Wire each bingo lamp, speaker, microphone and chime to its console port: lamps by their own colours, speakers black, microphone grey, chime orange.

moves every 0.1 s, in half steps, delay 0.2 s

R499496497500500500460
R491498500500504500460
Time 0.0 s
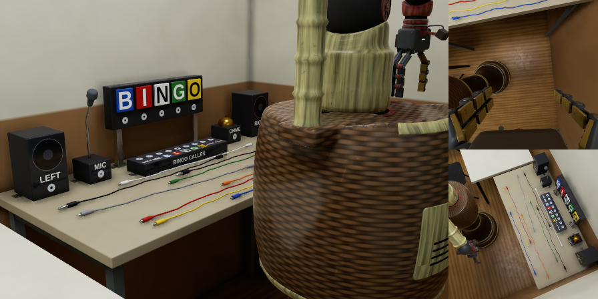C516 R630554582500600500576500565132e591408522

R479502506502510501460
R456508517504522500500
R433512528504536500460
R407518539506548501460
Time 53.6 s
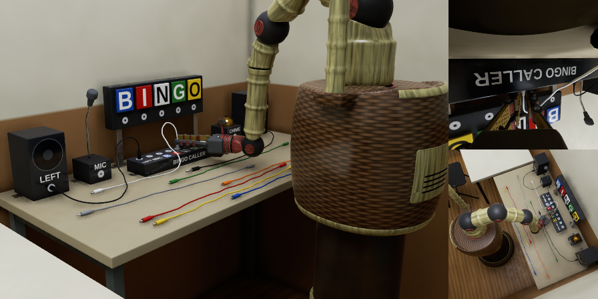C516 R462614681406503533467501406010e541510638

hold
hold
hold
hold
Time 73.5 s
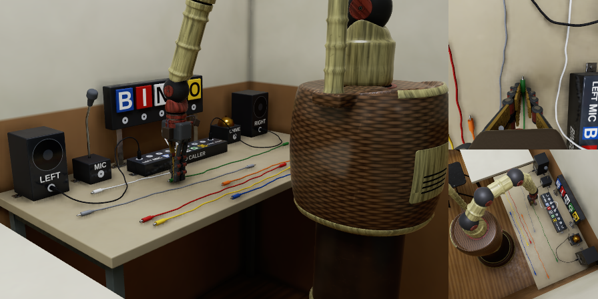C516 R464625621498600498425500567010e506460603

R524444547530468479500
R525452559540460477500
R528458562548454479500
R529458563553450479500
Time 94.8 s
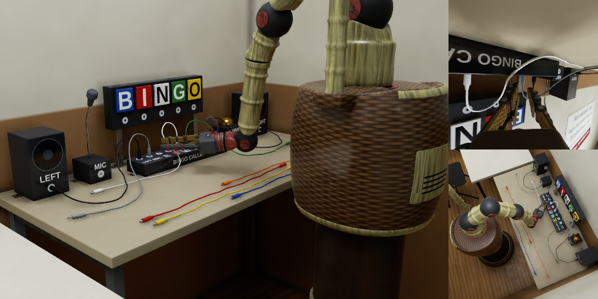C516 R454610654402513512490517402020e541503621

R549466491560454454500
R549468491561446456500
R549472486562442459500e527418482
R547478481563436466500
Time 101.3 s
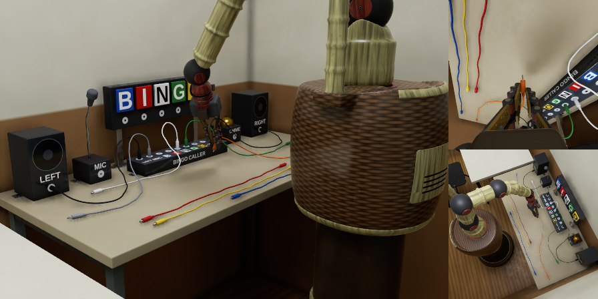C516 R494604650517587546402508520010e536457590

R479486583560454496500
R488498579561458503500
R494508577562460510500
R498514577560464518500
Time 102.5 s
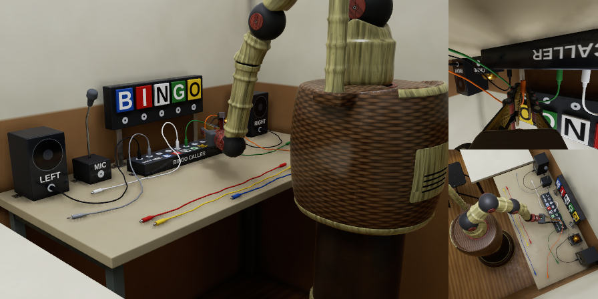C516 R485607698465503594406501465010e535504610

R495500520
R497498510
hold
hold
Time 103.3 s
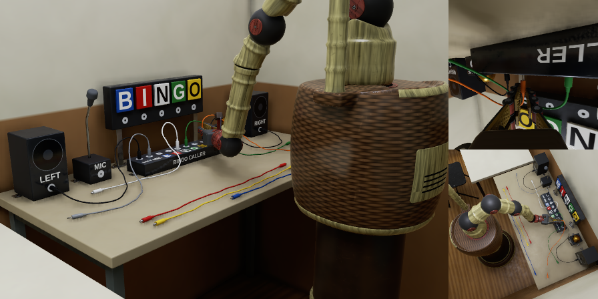C516 R483608704464503593407501464010e535508613

R503510499
R503510499
R504508500
R504506500500498500500
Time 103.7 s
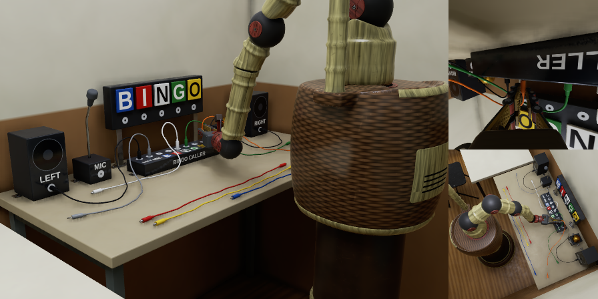C516 R482610704464502593407501464010e535510614

hold
hold
hold
R501504498498504499500
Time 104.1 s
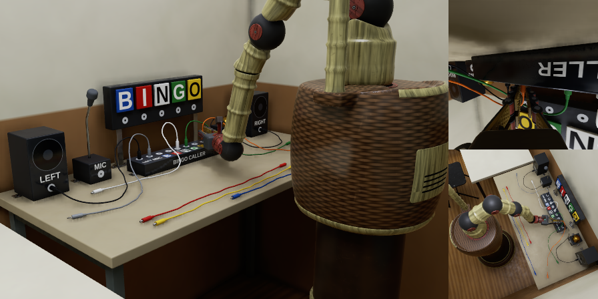C516 R483612704463502593407501463010e535512614

R501508498498510499500
R502514496496512498500
R504518495496510500500
R504520495496508500500
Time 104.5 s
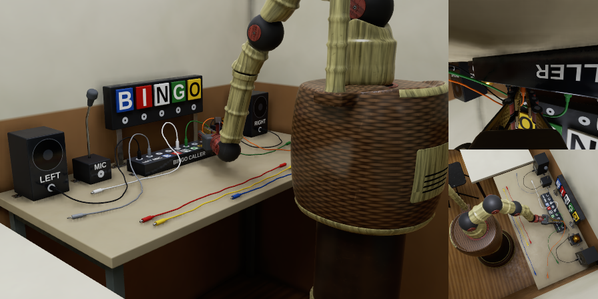C516 R483613704468503595405502468010e534513613

R505524494494508499500
R505522494494508499500
R505516494494506499500
hold
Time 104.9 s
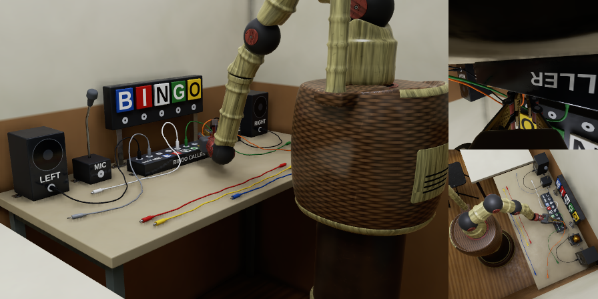C516 R482614704474503597403501474010e531515612

R507516495
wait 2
R504508495496502498500
R504500497498502499500
R503496499500500500500
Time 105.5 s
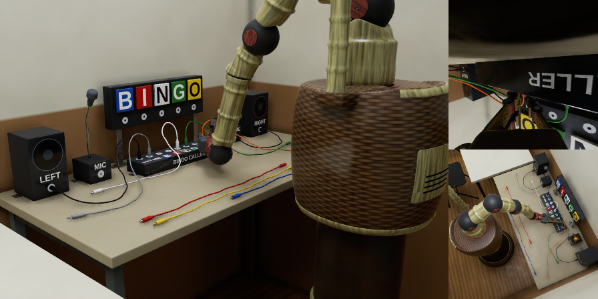C516 R482614704476503597403501476010e530516611

R502492501
hold
R500490500
R500490500502500501500
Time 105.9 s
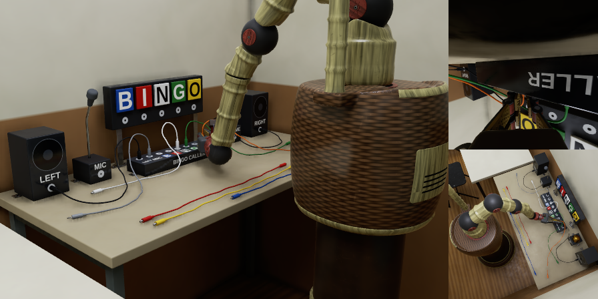C516 R482614704477503597403502477010e530515611

hold
R500490500502500501510
hold
hold
hold
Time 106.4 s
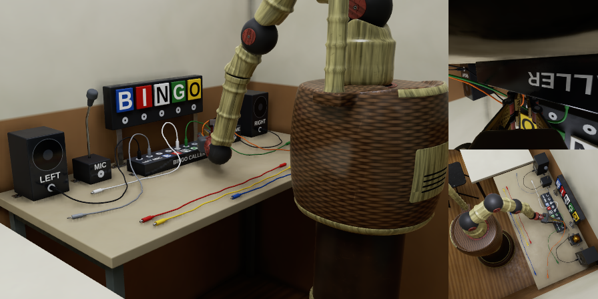C516 R482614704477503597403502477010e530515611

hold
hold
hold
R504500500
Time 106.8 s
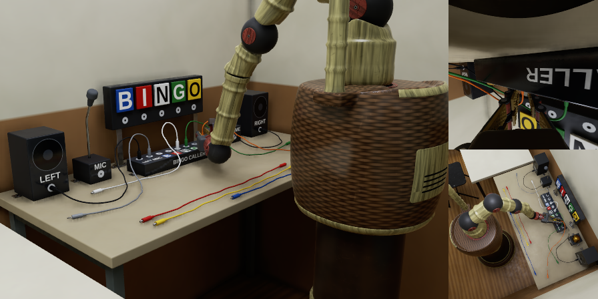C516 R482613704477502597403502477020e530515611

hold
hold
hold
R504496491
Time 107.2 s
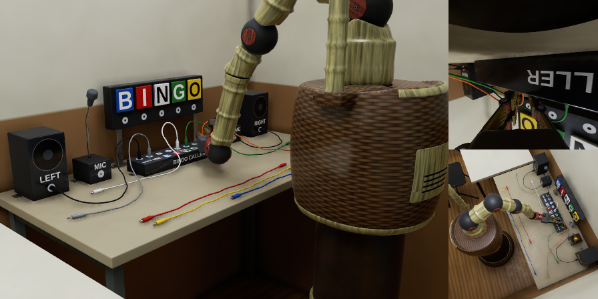C516 R482614704477502597403502477020e530515611

R507494481
R511492463499500502500
R516486450496500505500
R522474428488502510500
R523458416481506517500
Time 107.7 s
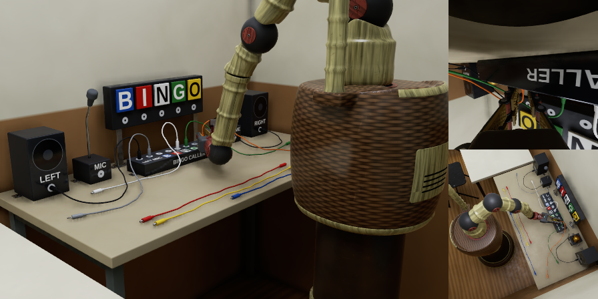C516 R483613700477503597403501477020e529513609

R534448416473516524500
R546444429467524531500
R565450454465536536500
R583460480463548540500
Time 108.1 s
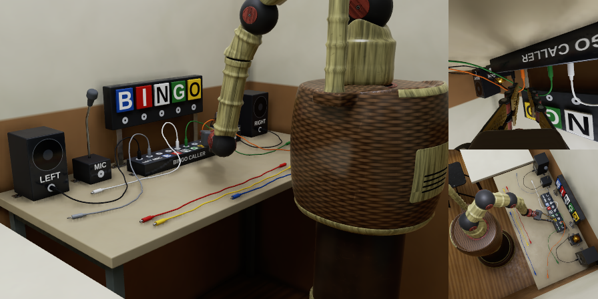C516 R488606684480513597402488482020e528497600

R599474511466560542500
R610484529472568540500
R614494540476574540500
R610496543480576541500
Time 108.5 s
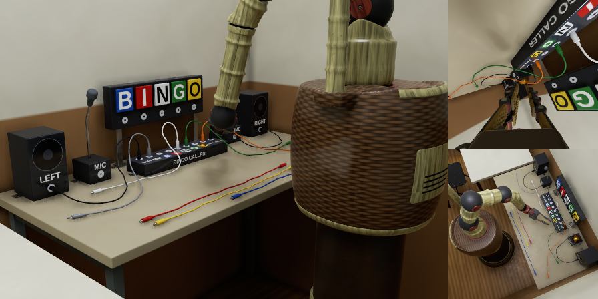C516 R504598678503535594410461518020e533476595

R608498544486578547500
R607498545492580547500
R603502548499582548500
R601504549504582551500
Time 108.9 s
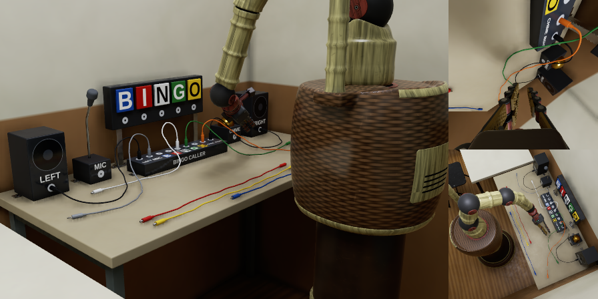C516 R526598687535554577446445564020e538467604

R599506548509584551500
R598502550512584548500
R599504548513586546500
R597504547516586545500
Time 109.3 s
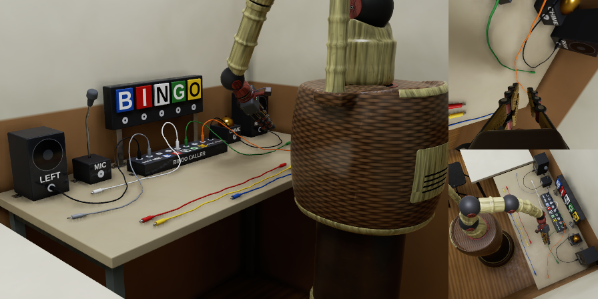C516 R546600697551569552511435575020e548464616

R597506547518586545500
R599504548519586543500
R598502550520588541500
R598504550521588539500
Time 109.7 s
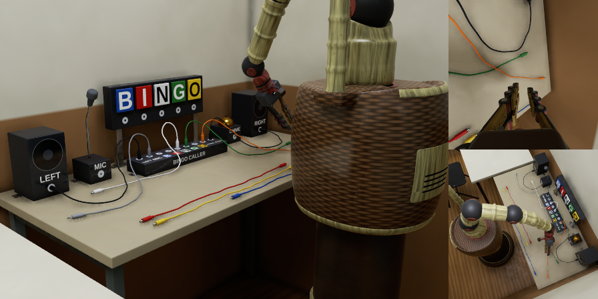C516 R567602707550582527571443542020e561463628

R596506549522590537500
R597508547521590535500
R595516546521590535500
R590526544519588534500
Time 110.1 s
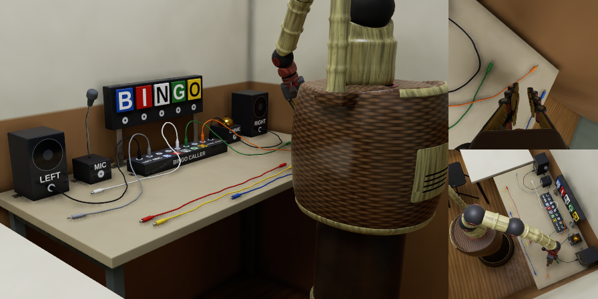C516 R587603718537592511592466480020e577465638

R576534537515578529500
R559534529513564524500
R539528517509546518500
R522518509505528512500
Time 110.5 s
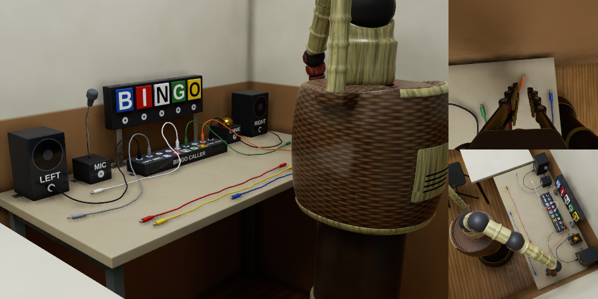C516 R605609728518598505566491425020e593471645

R510508503503512504500
R503500499502504501500
hold
hold
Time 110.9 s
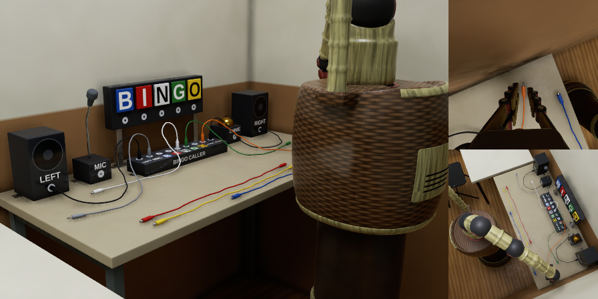C516 R612615731511599505546499411020e599476648

hold
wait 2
R498496495
hold
hold
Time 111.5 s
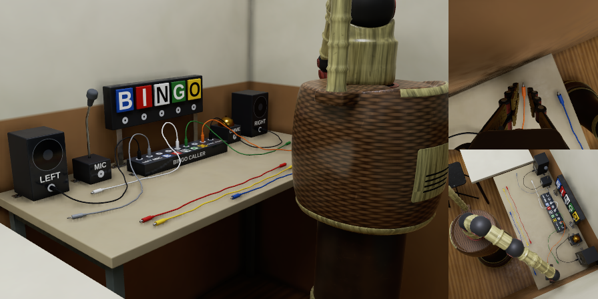C516 R612615731510599505546500411020e599476648

hold
R490508493499500502500
R481520489497498505500
R475536483496498509500
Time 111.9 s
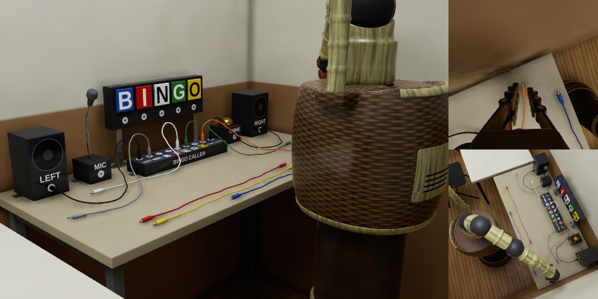C516 R611615731510599505546500411020e599476648

R475544483496500509500
R483546485497500505500
R493538492
R499524497
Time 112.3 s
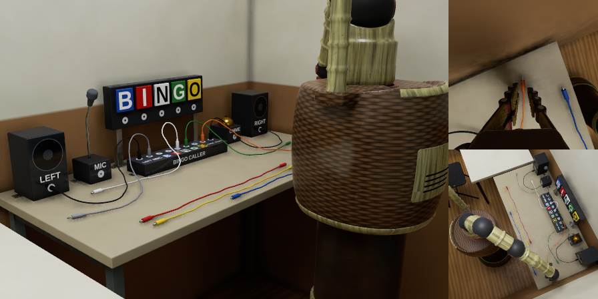C516 R606623728505600502546499411020e598481650

R499514497
R500510496500500500480
hold
hold
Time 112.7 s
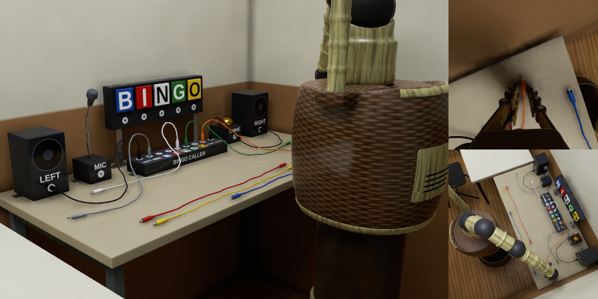C516 R606627728504600502547500412020e598485651

hold
hold
hold
hold
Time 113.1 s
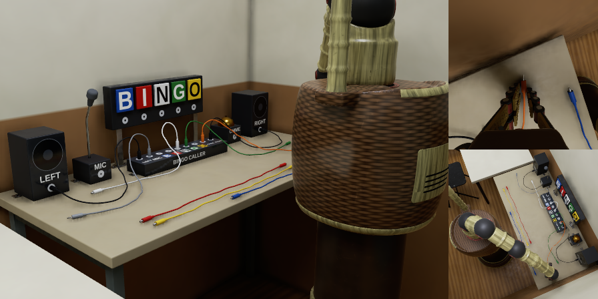C516 R605628729504600502547500412012e598486651

hold
hold
hold
hold
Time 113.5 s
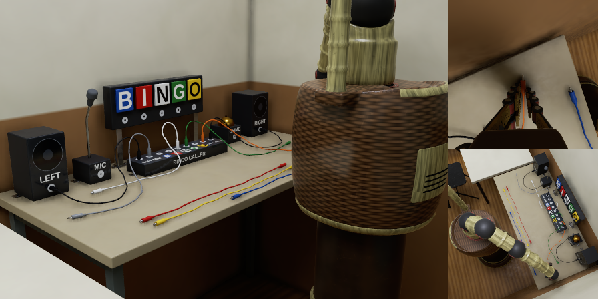C516 R605628729503600503547501411010e599486651

hold
R503498488
R503486490499498497500
R495466493499494497500
R479446501500486496500
R455436505499470493500
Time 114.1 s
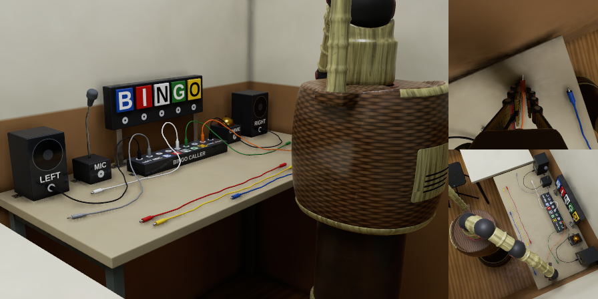C516 R606627728504600502547500412010e598485651

R428440505498452490500
R401450512498432486500
R380462517495418482500
R369470518496410480500
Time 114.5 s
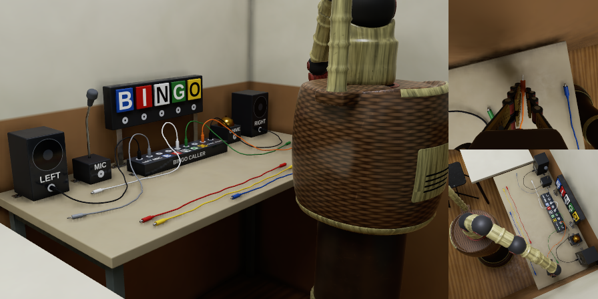C516 R597616729508600503564497423010e592476649

R365476517496406480500
R365488508497404483500
R367500500497404483500
R371518491497406483500
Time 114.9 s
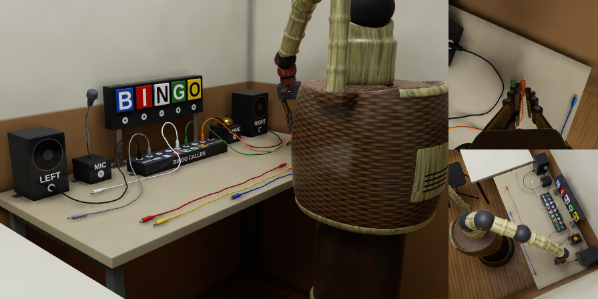C516 R571610733519598509596484476010e575474648

R373532487498408481500
R380538491499418484500
R395536496497434488500
R420530505499454493500
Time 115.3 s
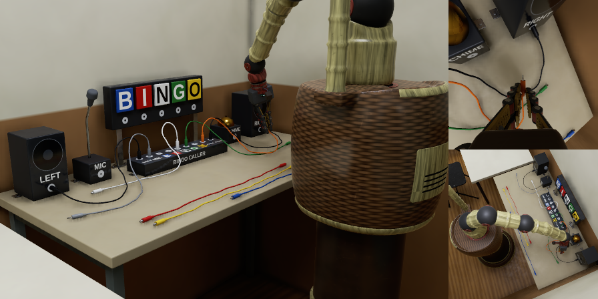C516 R544614733522595520586472542010e558477646

R443522512499472497500
R468512511500486500500
R482504509
R494500504
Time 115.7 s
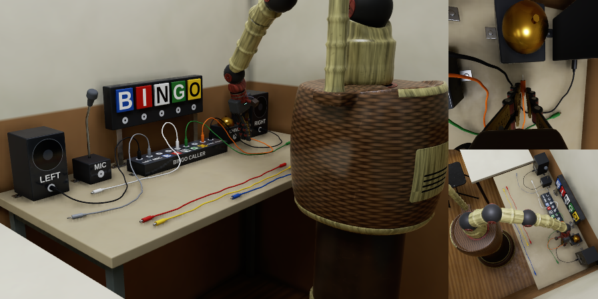C516 R525621733520594526563467570010e548485645

hold
hold
hold
hold
